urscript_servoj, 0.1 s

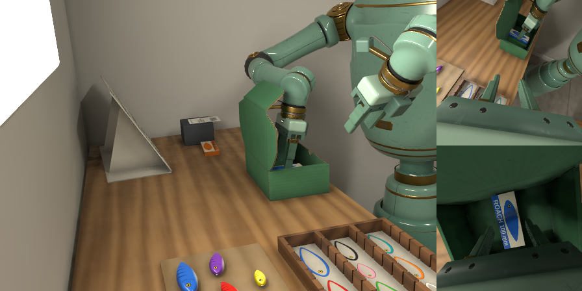R joints 73 23 -87 104 91 -111 136, 453 -74 60, 20 -7 -98, -34 -94 0, 66. L joints 71 53 -51 82 147 -110 -31, 520 261 234, -5 -66 -75, -100 7 1, 40. Torso joints 338. Base. Camera 1182 882 466, -46 -84 -28, -86 50 -7
servoj([1.2809, 0.4071, -1.5209, 1.8199, 1.5967, -1.9428, 2.3806]) # right
rq_move(103) # right
servoj([1.2417, 0.9170, -0.8879, 1.4274, 2.5573, -1.9153, -0.5482]) # left
rq_move(163) # left
set_torso([0.338])
set_base([0.000, 0.000, 0.0000])

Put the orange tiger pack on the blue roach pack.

servoj([1.3981, 0.4617, -1.5115, 1.9581, 1.7649, -2.0238, 2.4457]) # right
servoj([1.2416, 0.9162, -0.8880, 1.4274, 2.5565, -1.9145, -0.5478]) # left
set_base([0.000, 0.000, 0.0002])
